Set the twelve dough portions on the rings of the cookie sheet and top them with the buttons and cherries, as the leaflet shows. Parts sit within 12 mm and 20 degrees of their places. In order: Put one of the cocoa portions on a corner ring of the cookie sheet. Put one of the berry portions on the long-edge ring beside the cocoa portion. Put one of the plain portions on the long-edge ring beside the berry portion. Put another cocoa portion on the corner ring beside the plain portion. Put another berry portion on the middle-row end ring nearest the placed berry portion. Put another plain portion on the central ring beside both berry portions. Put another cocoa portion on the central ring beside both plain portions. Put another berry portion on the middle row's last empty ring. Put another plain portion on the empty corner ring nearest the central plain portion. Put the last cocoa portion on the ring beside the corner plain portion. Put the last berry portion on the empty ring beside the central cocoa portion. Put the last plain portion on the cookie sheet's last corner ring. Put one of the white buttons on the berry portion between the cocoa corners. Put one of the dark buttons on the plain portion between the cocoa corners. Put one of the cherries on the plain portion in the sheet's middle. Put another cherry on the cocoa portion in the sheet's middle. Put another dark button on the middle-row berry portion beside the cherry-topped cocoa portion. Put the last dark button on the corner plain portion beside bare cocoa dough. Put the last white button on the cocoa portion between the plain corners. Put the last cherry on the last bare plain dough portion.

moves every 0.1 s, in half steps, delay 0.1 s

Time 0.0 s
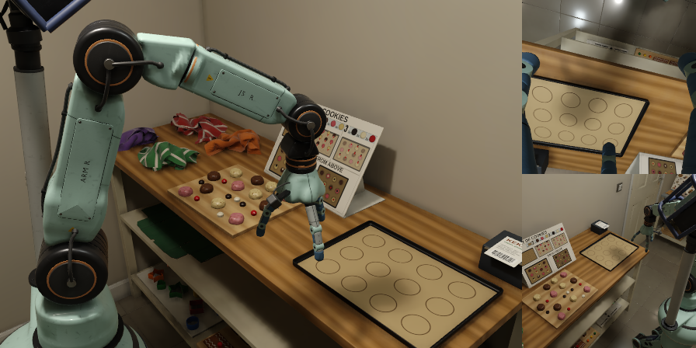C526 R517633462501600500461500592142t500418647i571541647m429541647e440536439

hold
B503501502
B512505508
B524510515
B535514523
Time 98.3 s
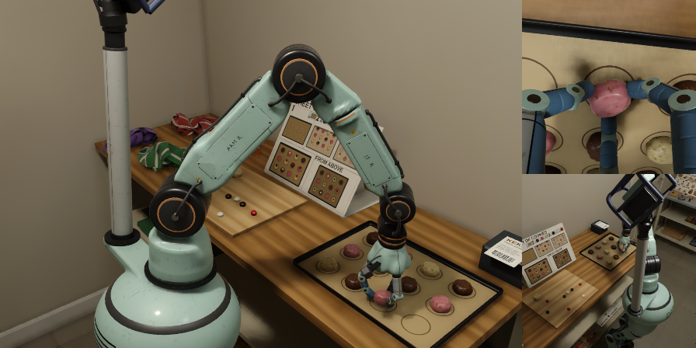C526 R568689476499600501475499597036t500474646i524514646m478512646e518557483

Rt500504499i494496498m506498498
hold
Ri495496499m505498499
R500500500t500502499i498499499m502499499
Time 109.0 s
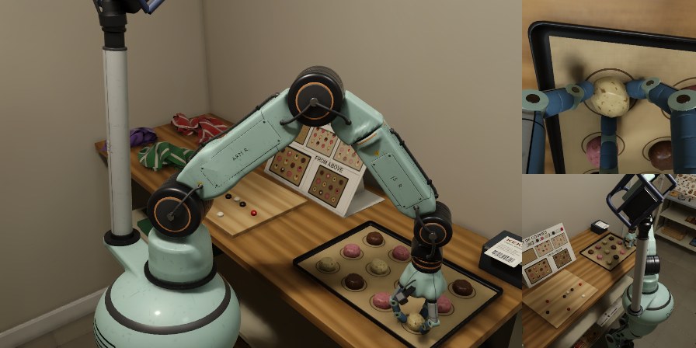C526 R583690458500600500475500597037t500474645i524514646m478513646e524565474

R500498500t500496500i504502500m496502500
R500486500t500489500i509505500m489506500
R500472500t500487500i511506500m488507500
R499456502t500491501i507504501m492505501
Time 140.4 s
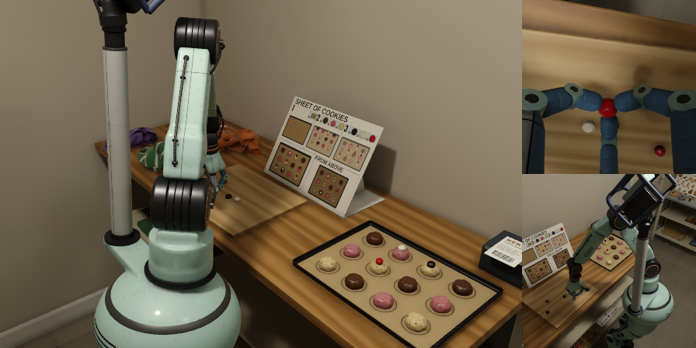C526 R461679586499600501470499595014t500484632i512507632m487508632e464548533

R588500432
R589500430
R587500433
R588502432
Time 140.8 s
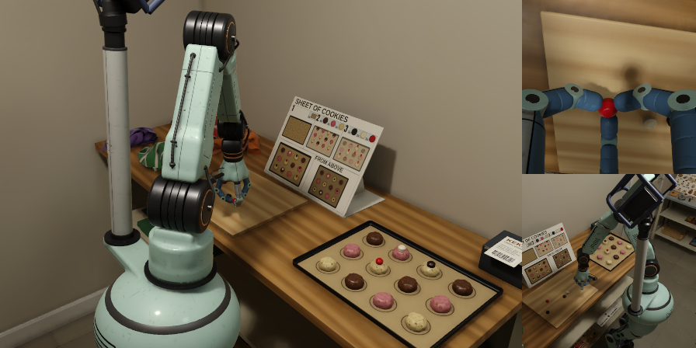C526 R482679570499600500470499595014t500484632i512507632m487508632e472544524

R587502433
R587500433500500500500
R587500433
R589500433
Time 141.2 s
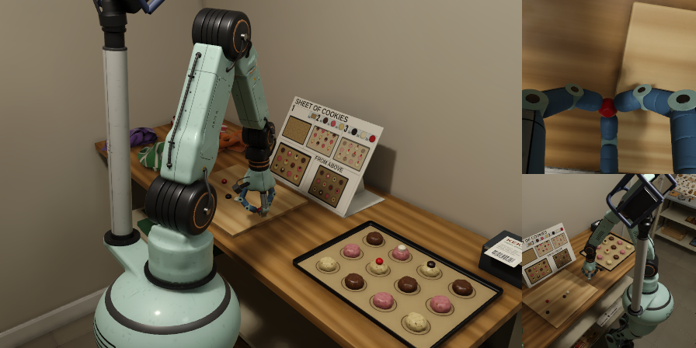C526 R499680557499600501470499595014t500484632i512507632m487508632e479543516

R589500433
R589500433
R590502431
R589502433
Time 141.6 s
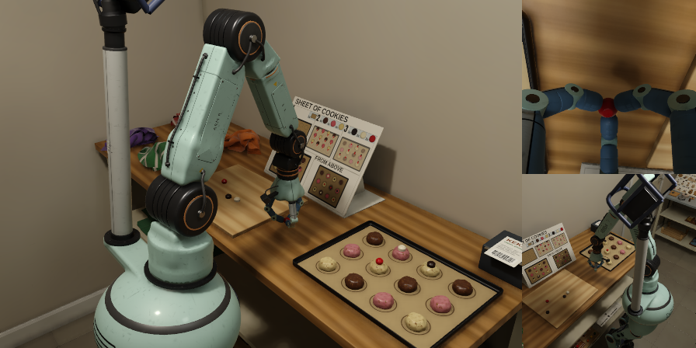C526 R518680542499600501470499595014t500484632i512507632m487508632e486543510

R588500434
R588500434
R589502433
R588502434
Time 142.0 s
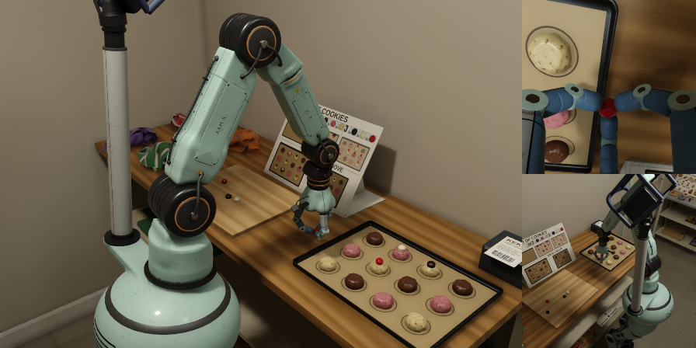C526 R537680527499600501470499595014t500484632i512507632m487508632e495545505

R589502433
R590502431
R588500434
R589500433
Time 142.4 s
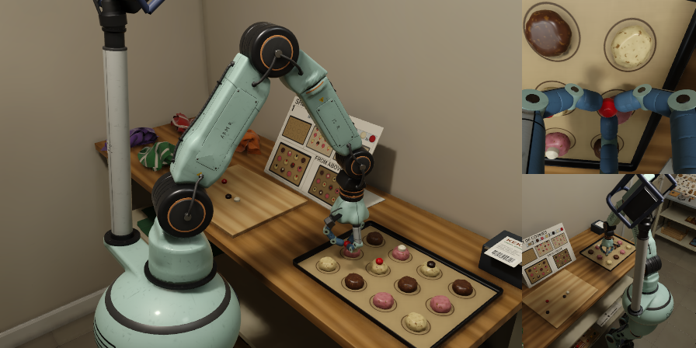C526 R557680512499600500470499595014t500484632i512507632m487508632e505549500

R588502434
R589504433
R587508433
R581518439
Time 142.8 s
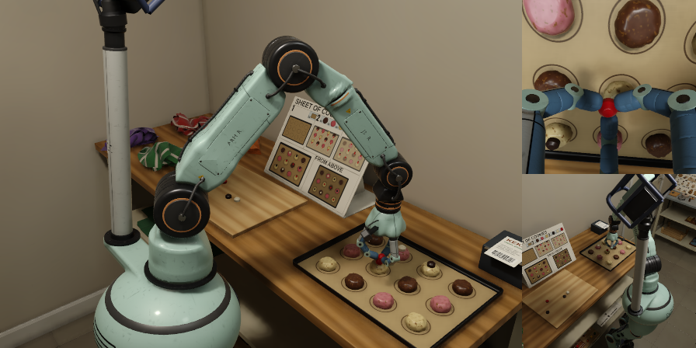C526 R576680498499600500470500595014t500484632i512507632m487508632e515556493

R569530449
R542538468501500498500
R517540486
R504526497
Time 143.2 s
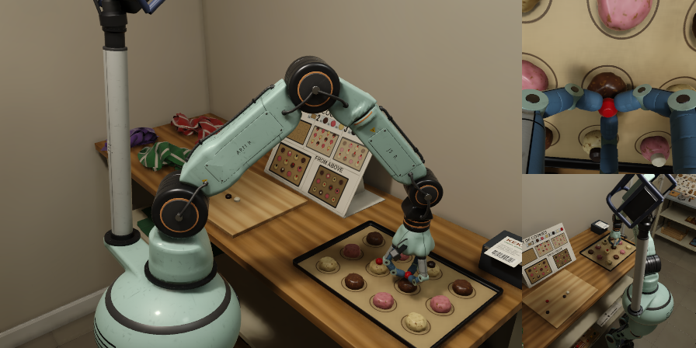C526 R586688490499600501470499595014t500484632i512507632m487508632e524565490

hold
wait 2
R500500500t500502499i497497498m502498498
Rt500501500i499499500m501499500
Rt500499500i501501500m499501500
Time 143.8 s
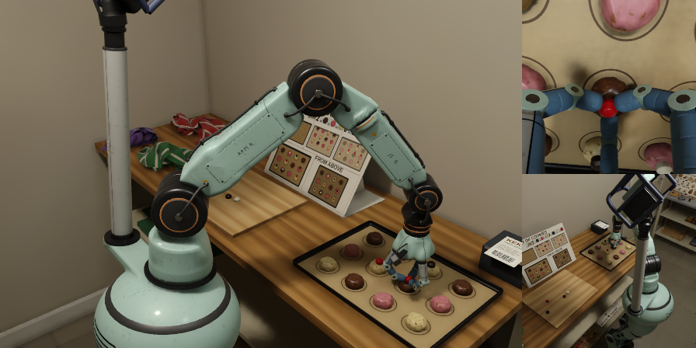C526 R586689490500600500470499595014t500484632i513507632m487508632e525565490

Rt500497500i503502500m497502500
R500488500t500494500i505503500m496503500
R496472503t500488501i511506500m490506500
R474460511t500491500i509505500m492504500
R446458523500502500500t500495500
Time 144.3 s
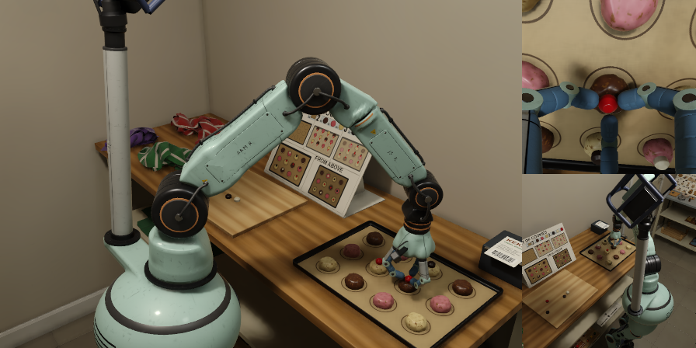C526 R585685490500600501470499595030t500476633i519511632m481512632e521561490

R425472537
R411490547499502502500
R405498553499502502500
R407500558
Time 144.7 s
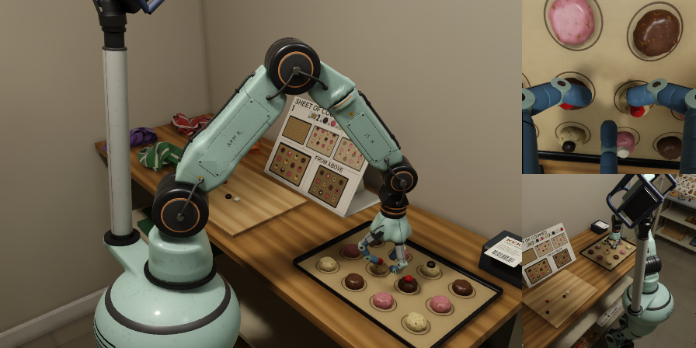C526 R568680499500600500471500596038t500473633i524514632m477513632e509551495

R412500561500502500500
R412498566499504502500
R415498568501504503500
R418500571
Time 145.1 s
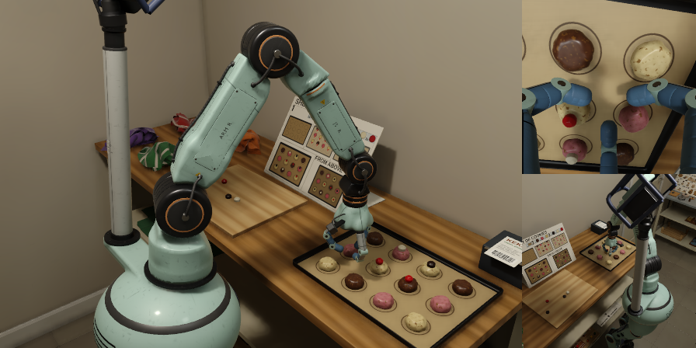C526 R549680512500600499473501596038t500473633i524514632m477513632e499546500

R422500576502502501500
R424500577502504501500
R426500580
R428500581501504503500
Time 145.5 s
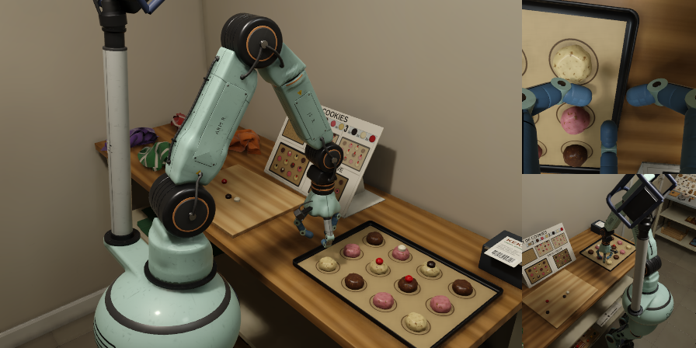C526 R531680529500600500476500597038t500473633i524514632m477513632e491543506

R430500582
R431500585500504500500
R432500586
R434500587502504501500
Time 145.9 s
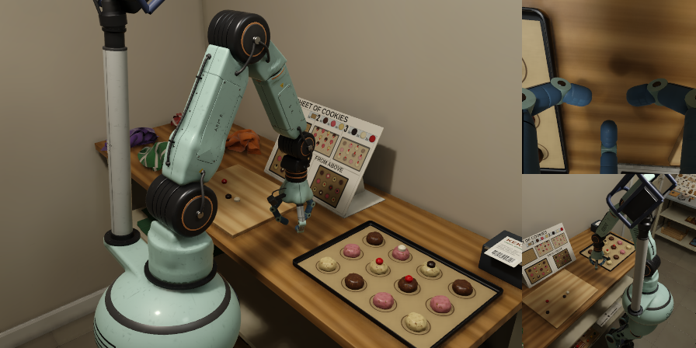C526 R514680549501600499478501598038t500473633i524514632m477513632e485543514

R434500587
R436500588501504503500
R434500587
R433500589502502501500
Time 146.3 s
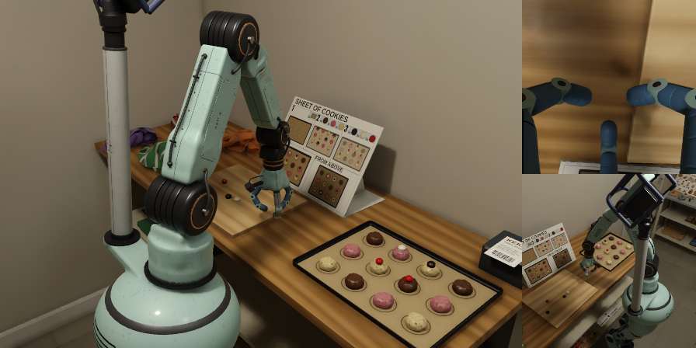C526 R501680565500600499481501598038t500473633i524514632m477513632e480546523

R433500589502504501500
R434500587
R432500586502502501500
R431502585502502501500
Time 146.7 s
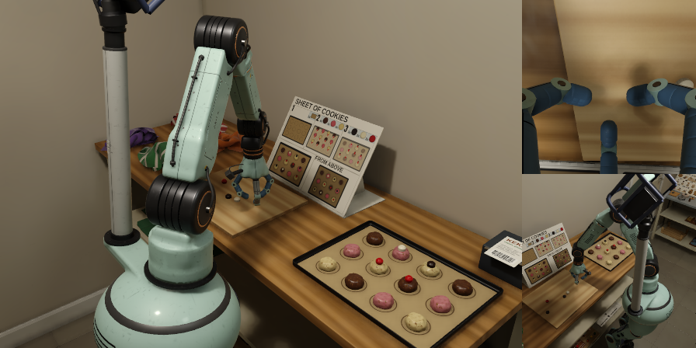C526 R486679584500600499483501599038t500473633i524514632m477513632e474550532

R430504582502502501500
R431506576502502501500
R446520557502502501500
R465532538
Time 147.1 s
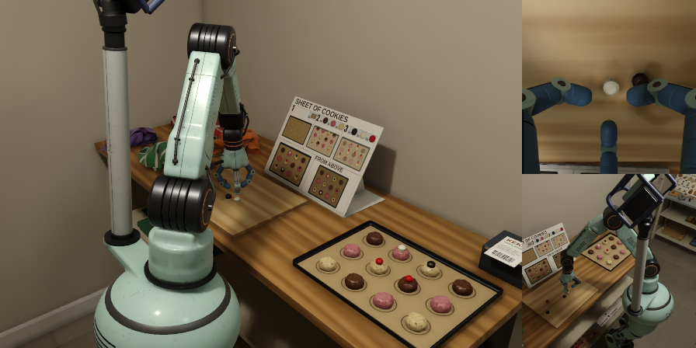C526 R471680601500600500485500599038t500473633i524514632m477513632e467556542

R482524520
R494508506
hold
hold
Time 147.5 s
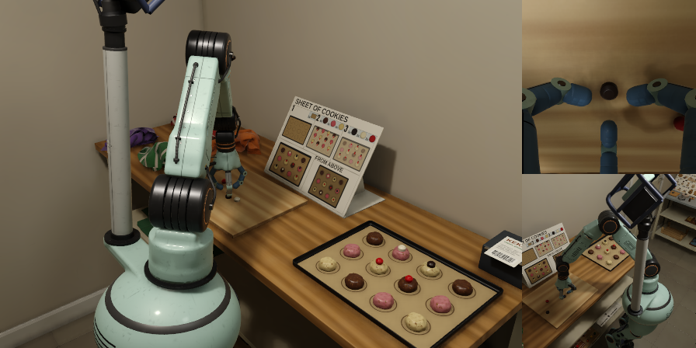C526 R467685605500600500485500599038t500473633i524514632m477513632e466559545

R500516500t500506500i496498500m504498500
R500532500
R500532500i496498500
R500522500t500503500i496498500m504498500
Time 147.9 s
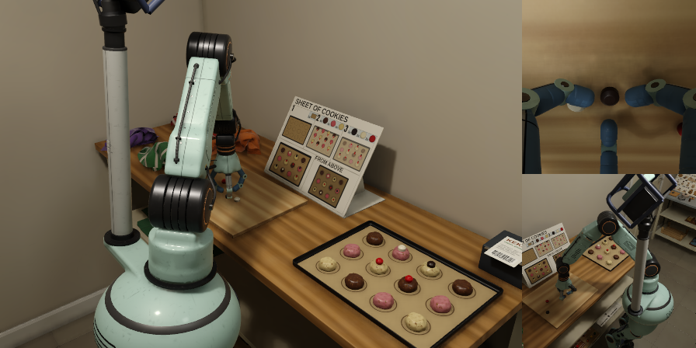C526 R467690605500600500485500599029t500478633i520512632m480512632e467561548

R500510500t500502500i496498500m504498500
Rt500503500i496498500
Rt500503500i496497500m504498500
Rt500504500i496497500m504498500
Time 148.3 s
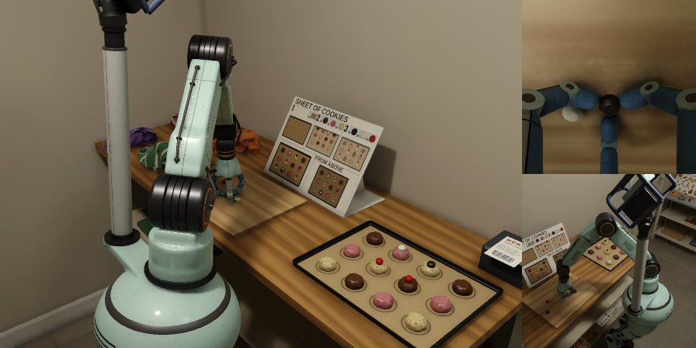C526 R467691605500600500485500599022t500481633i517510632m483510632e467562549

Rt500504500i496497500m504498500
Rt500504500i496498500m504498500
Rt500500499i499499499m501499499
Rt500501498i496498497m503498497
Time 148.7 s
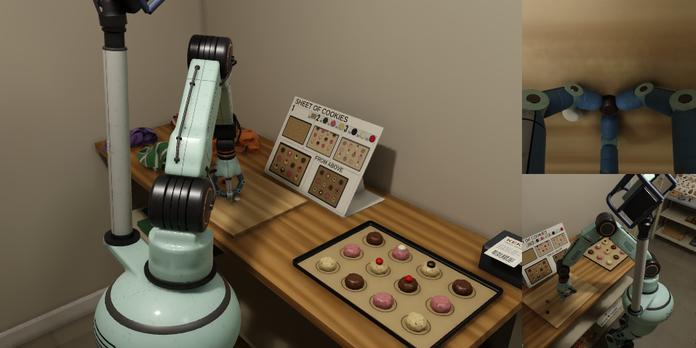C526 R467691605500600500485500599016t500484633i514508633m486508633e467562548

R500498500t500502497i495497496m504497496
R506472494t500504498m505497497
R516446484m504498498
R539446462
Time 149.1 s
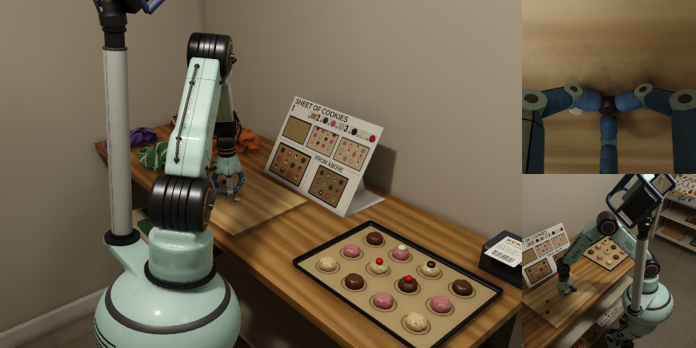C526 R469685603500600501485499599015t500484632i513508632m487508632e467558544

R560462440
R572480427
R576492423
R575498425
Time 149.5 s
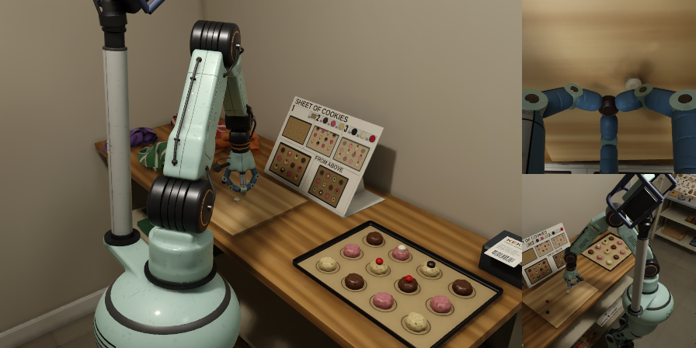C526 R484679589500600501485499599015t500484632i513508632m487508632e474550533

R576500423
R576500423
R575500425
R575500425
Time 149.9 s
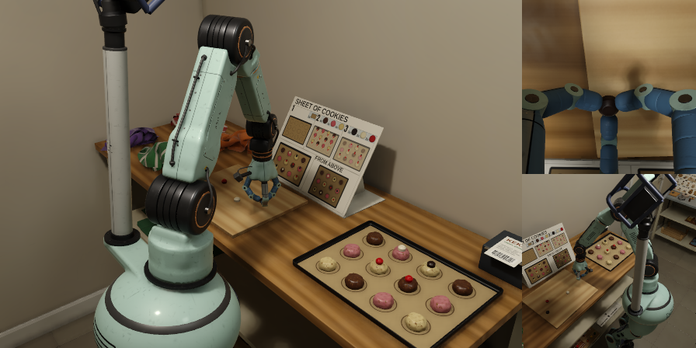C526 R502679570499600501485499599015t500484632i513508632m487508632e480547524

R574500424
R575500425
R574500427
R576502423
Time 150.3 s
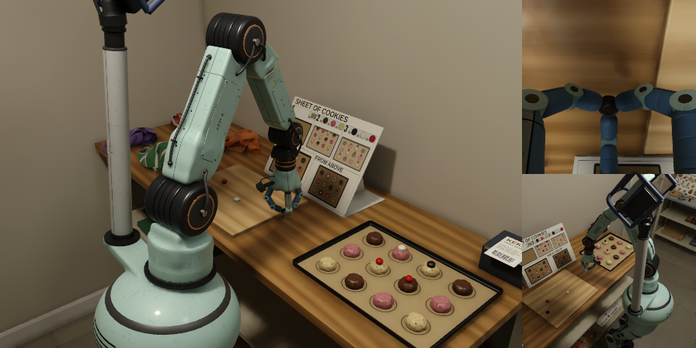C526 R517679555500600501485499599015t500484632i513508632m487508632e486545516

R576502423
R579500422
R578500424
R575502425
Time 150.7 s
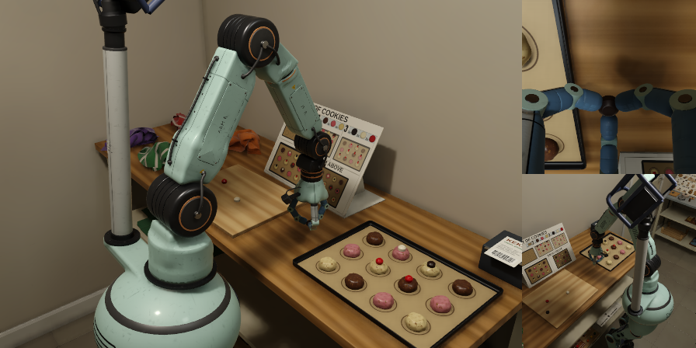C526 R534680539500600501485499599015t500484632i513508632m486508632e493546510

R578502424500502500500
R578500424
R578500424498500499500
R575502425
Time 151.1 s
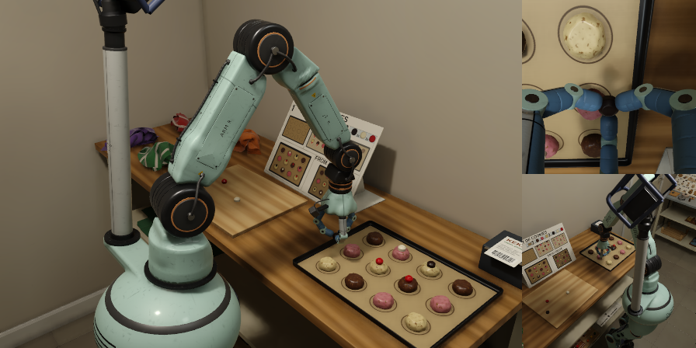C526 R550680522499600501485499599015t500484632i513508632m486508632e501548503

R577502426
R578500424
R575500425
R575500425
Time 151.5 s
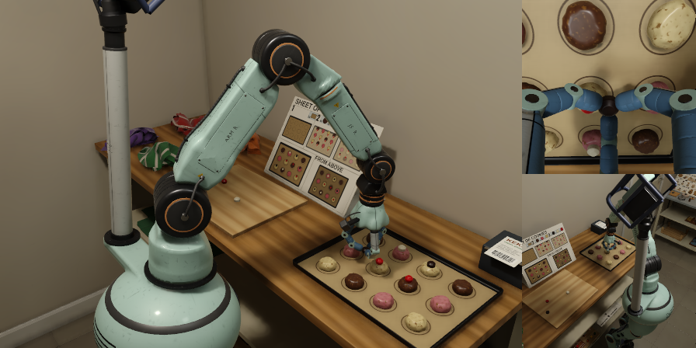C526 R567680505499600501485499599015t500484632i513508632m486508632e510553497

R575502425
R577502426
R577502426i496496498
R576502423
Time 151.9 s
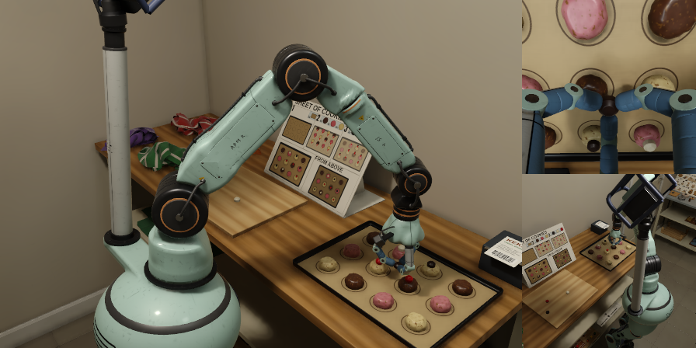C526 R584680489499600500485500599015t500484632i513508632m487508632e520560489

R574506424
R568518430
R556530444
R534536466
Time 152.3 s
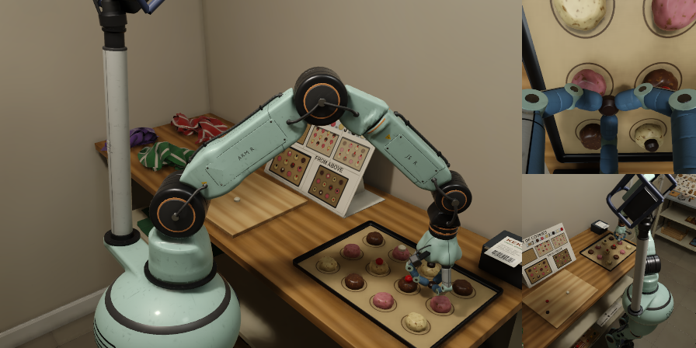C526 R599684474499600500485500599015t500484632i514507633m487508632e529570481

R514538487
R504524497
hold
hold
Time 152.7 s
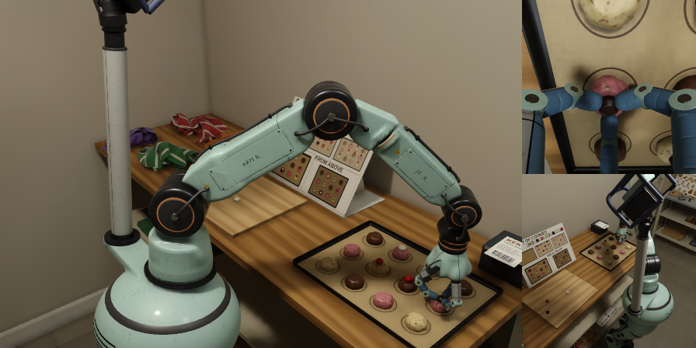C526 R601688472500600500485500599015t500484632i514507632m487508632e532574480

R500502500
Rt500502499i497498498m503498499
R500504500t500501500i499499500m501499500
Rt500499500i501500500m499501500
Rt500497500i503502500m497502500
R500498500t500495500i505503500m495503500
R500486500t500488501i511506500m490506500
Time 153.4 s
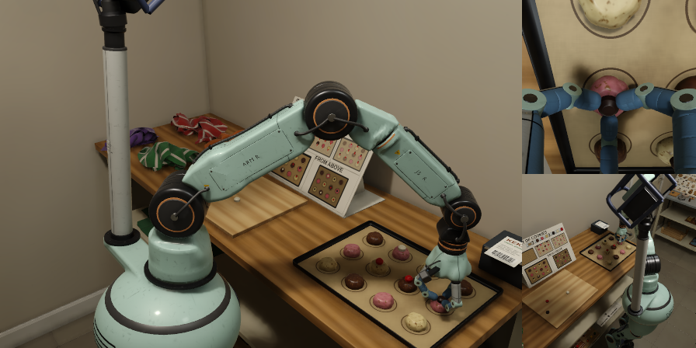C526 R601688472500600500485500599023t500480632i517509632m483510632e532574480

R496472503t500490500i509505500m492504500
R477462522t500495500i505503500
R453460540
R434472558
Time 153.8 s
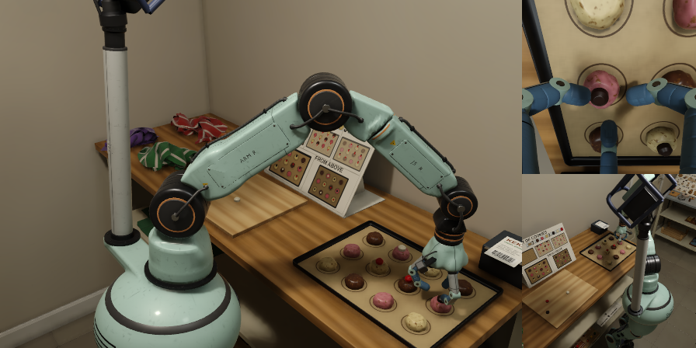C526 R596681476500600500485500599038t500472633i524513632m476513632e526567483

R422488567
R419496569
R420498568
R418500571
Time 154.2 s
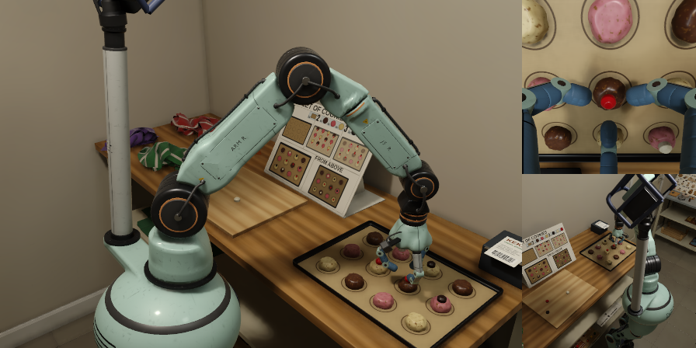C526 R578680491501600500485501599038t500473633i524513632m476513632e516556490

R418500571
R419498569
R419498569
R420500570
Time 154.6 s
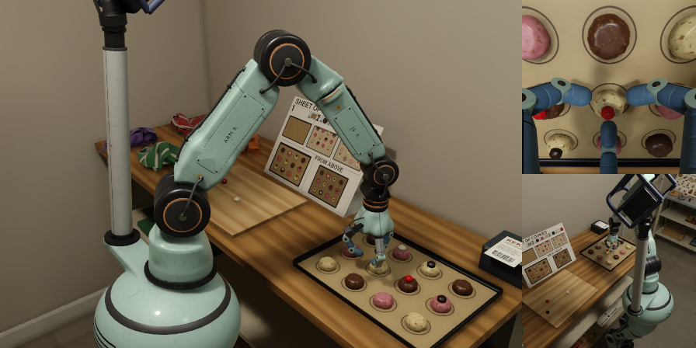C526 R560680507501600500485501599038t500473633i524513632m476513632e506550497

R420500570
R418500571
R421500569
R421500573
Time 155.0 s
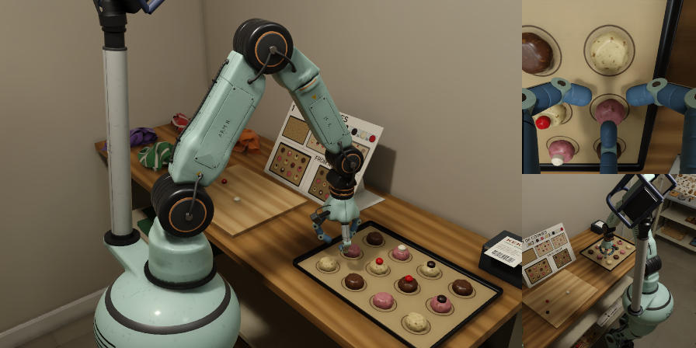C526 R543680522501600500485500599038t500473633i524513632m476513632e497546503

R421500573
R421498573
R422498571
R424500572
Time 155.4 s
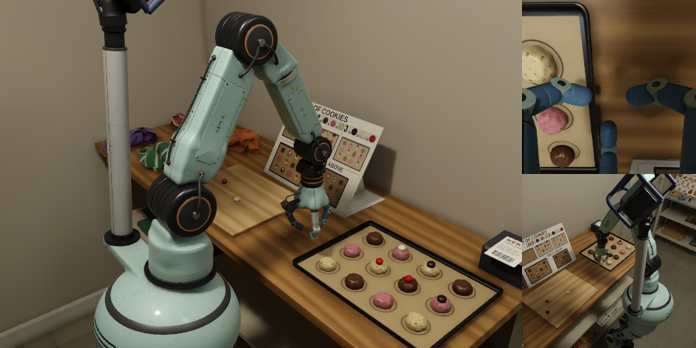C526 R523680540500600500486500599038t500473633i524513632m476513632e489543509

R425500575
R425500575
R425500575
R425500575
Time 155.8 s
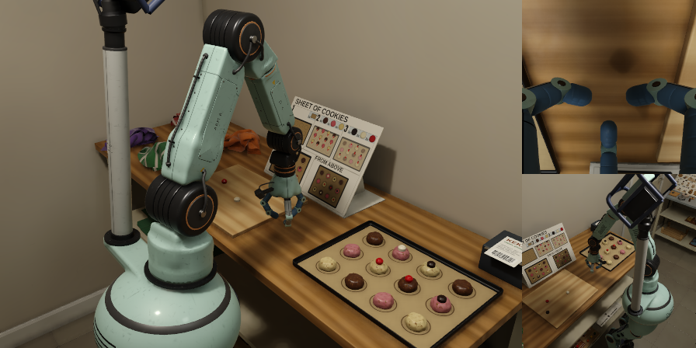C526 R508680554500600500486500599038t500473633i524513632m476513632e482543516

R425500578
R426500580
R427500579
R426500580
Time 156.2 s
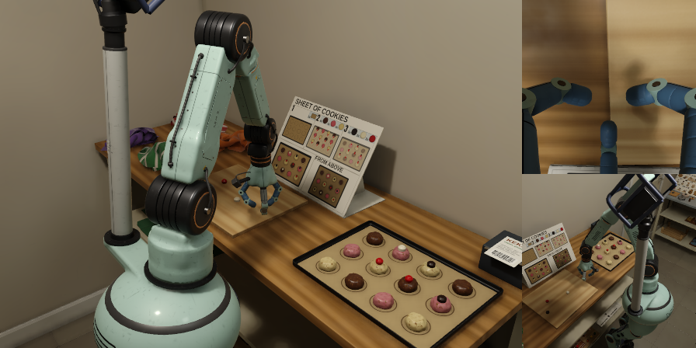C526 R492679571500600500485500599038t500473633i524513632m476513632e476545524

R428500581
R427500583500500500500
R430500582
R431502581
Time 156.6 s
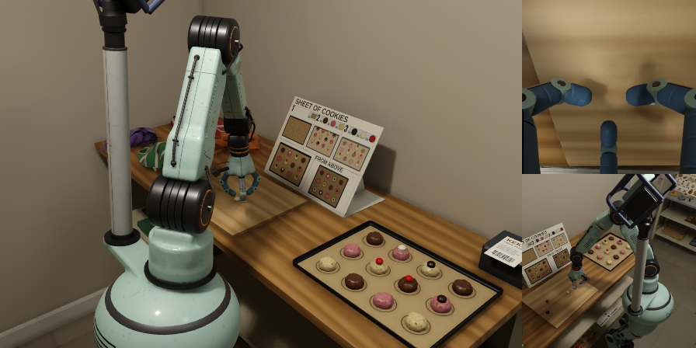C526 R476679588501600500486501599038t500473633i524513632m476513632e470550534

R432502583
R431500585
R433500584
R433500584
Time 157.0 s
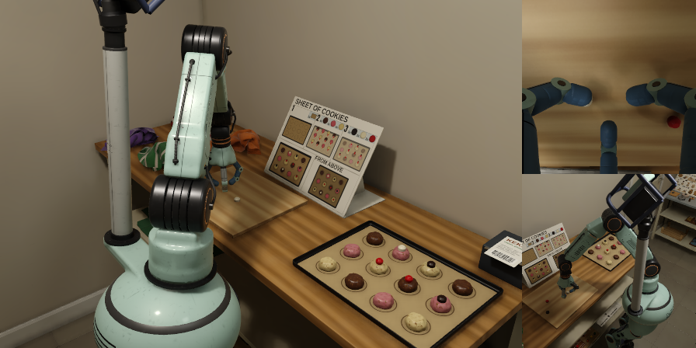C526 R459679609500600499486501599038t500473633i524513632m476513632e463557544

R435502585
R437506586
R438510585
R451520569
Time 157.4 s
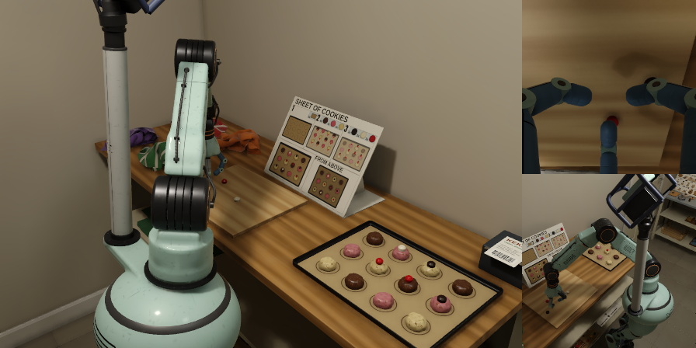C526 R446680625500600499486501599038t500473633i524513632m476513632e455568555

R466524550
R483518527
hold
hold
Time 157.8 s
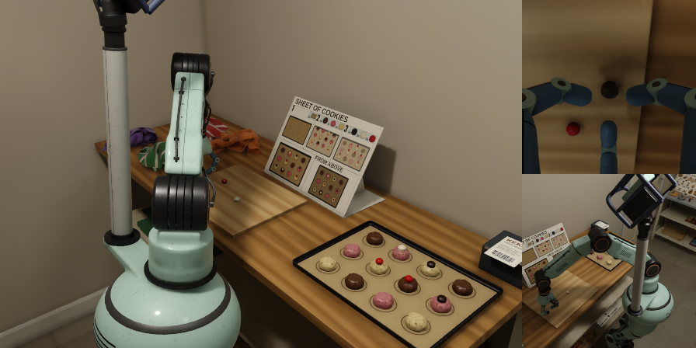C526 R442684632500600500486500599038t500473633i524513632m476513632e452575560

hold
R498518499t500506500i496498500m504498500
R498534499
R498534499i496498500
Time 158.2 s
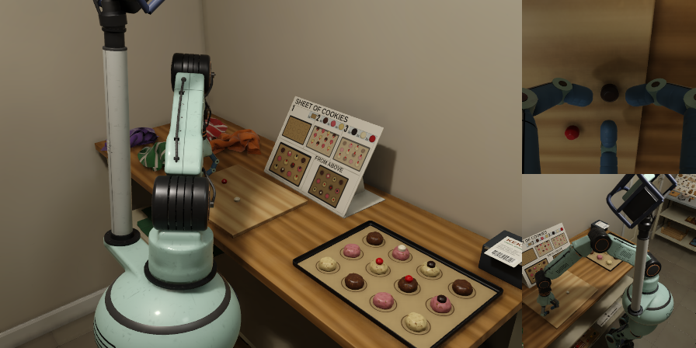C526 R441687632500600500486500599032t500477633i521512632m479512632e452576561

R500524500t500503500i496498500m504498500
R500512500t500502500i496498500m504498500
Rt500503500i496498500
Rt500503500i496498500m504498500
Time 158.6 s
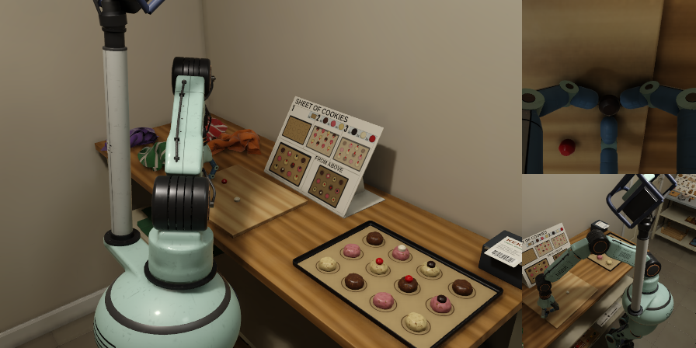C526 R441691632500600500486500599023t500480633i517510632m483510632e452578562

Rt500504500i496498500m504498500
Rt500504500i496498500
Rt500504500i496498500m504498500
Rt500500499i499499499m501499499
Rt500502498i496498497m504498498
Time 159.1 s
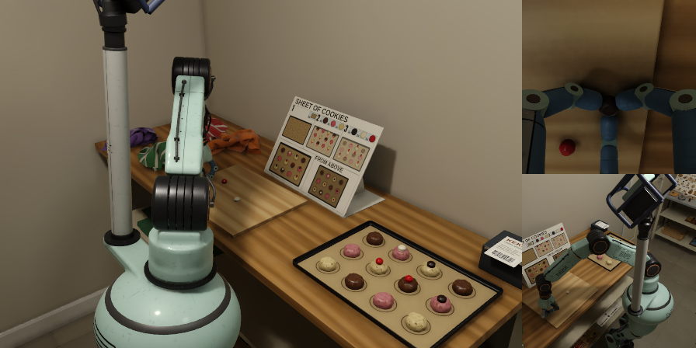C526 R441691632500600500486500599016t500484633i514508633m486509633e452578562

R501496498t500502497i496497496m504497496
R507472492t500504498i495497497m505497497
R515446481
R535446457
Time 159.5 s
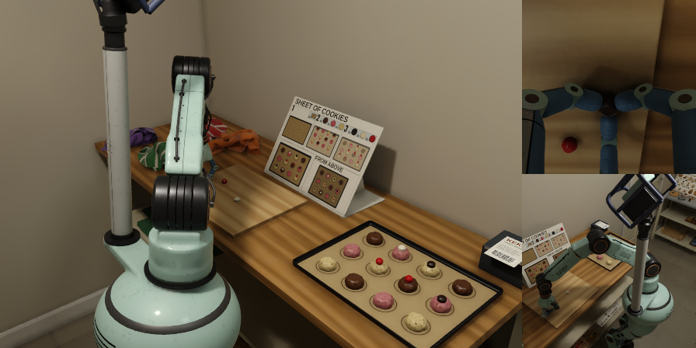C526 R443685630500600500486500599015t500484632i513508632m486508632e453573558

R554460434
R567478420
R568492417
R569500415
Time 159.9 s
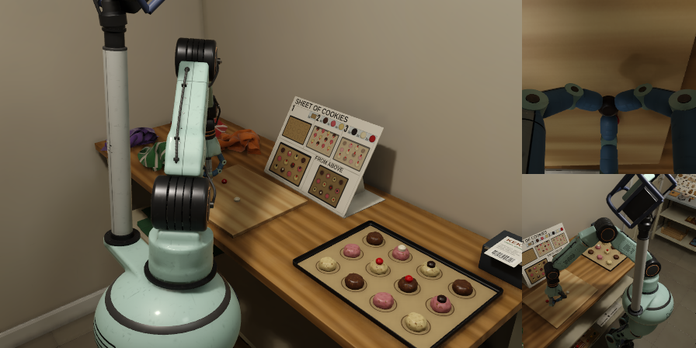C526 R456679613500600501486499599015t500484632i513508632m486508632e461560547

R568500417
R569500415
R569500415
R569500415
